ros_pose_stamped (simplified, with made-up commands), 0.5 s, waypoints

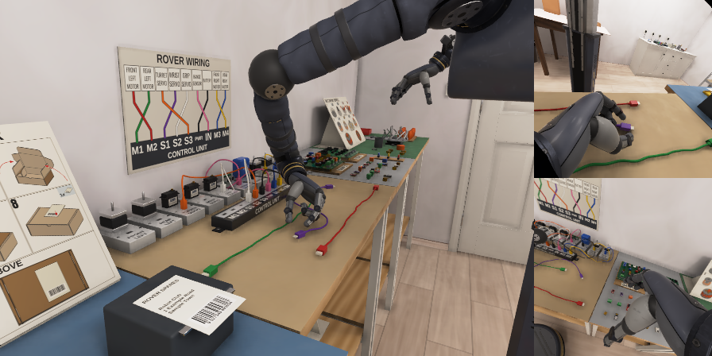R 466 -276 289, -13 31 -94, 92 39 0, 96, tips 15 -12 123, 21 106 124, 4 106 125, -13 107 122, -28 104 102. L 297 334 35, -39 68 -62, 87 50 0, 16, tips 15 -25 124, 15 -69 126, 7 -43 74, -10 -40 66, -21 -39 61. Base. Camera -299 826 335, 80 -54 -25, -55 -83 2
right_pose: {position: {x: 0.4662, y: -0.2757, z: 0.2890}, orientation: {x: -0.543, y: -0.822, z: -0.096, w: 0.144}}
right_gripper: {position: 0.0960}
right_thumb: {thumb_x: 0.0150, thumb_y: -0.0121, thumb_z: 0.1231}
right_index: {index_x: 0.0211, index_y: 0.1057, index_z: 0.1242}
right_middle: {middle_x: 0.0040, middle_y: 0.1063, middle_z: 0.1253}
right_ring: {ring_x: -0.0125, ring_y: 0.1067, ring_z: 0.1216}
right_little: {little_x: -0.0281, little_y: 0.1044, little_z: 0.1022}
left_pose: {position: {x: 0.2973, y: 0.3338, z: 0.0354}, orientation: {x: -0.450, y: -0.779, z: -0.220, w: 0.376}}
left_gripper: {position: 0.0159}
left_thumb: {thumb_x: 0.0147, thumb_y: -0.0253, thumb_z: 0.1243}
left_index: {index_x: 0.0150, index_y: -0.0691, index_z: 0.1257}
left_middle: {middle_x: 0.0066, middle_y: -0.0434, middle_z: 0.0740}
left_ring: {ring_x: -0.0097, ring_y: -0.0400, ring_z: 0.0658}
left_little: {little_x: -0.0212, little_y: -0.0387, little_z: 0.0615}
base: {forward: 0.0000, left: 0.0000, turn_left: 0.000}

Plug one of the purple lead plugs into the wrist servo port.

right_pose: {position: {x: 0.4658, y: -0.2756, z: 0.2893}, orientation: {x: -0.543, y: -0.822, z: -0.096, w: 0.144}}
right_ring: {ring_x: -0.0126, ring_y: 0.1067, ring_z: 0.1216}
left_pose: {position: {x: 0.2999, y: 0.3352, z: 0.0503}, orientation: {x: -0.490, y: -0.854, z: -0.088, w: 0.150}}
left_gripper: {position: 0.0157}
left_thumb: {thumb_x: 0.0149, thumb_y: -0.0256, thumb_z: 0.1242}
left_index: {index_x: 0.0154, index_y: -0.0690, index_z: 0.1254}
left_middle: {middle_x: 0.0066, middle_y: -0.0435, middle_z: 0.0735}
left_ring: {ring_x: -0.0098, ring_y: -0.0403, ring_z: 0.0653}
left_little: {little_x: -0.0213, little_y: -0.0387, little_z: 0.0595}
